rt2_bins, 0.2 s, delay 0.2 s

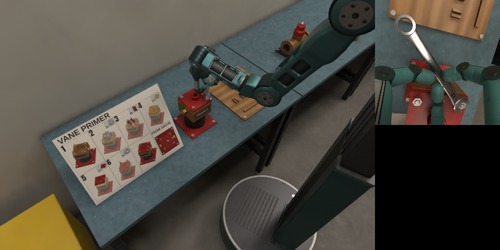R 482 -82 156, -19 -24 -95, -81 59 1, 13, tips 0 -13 135, 15 9 137, -12 7 135. Base. Camera 96 670 950, 34 -52 -78, -85 -53 -2

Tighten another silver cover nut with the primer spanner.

0 121 125 128 128 128 104 254 128 128 128 128 128 128 128 128 128 128 128 128
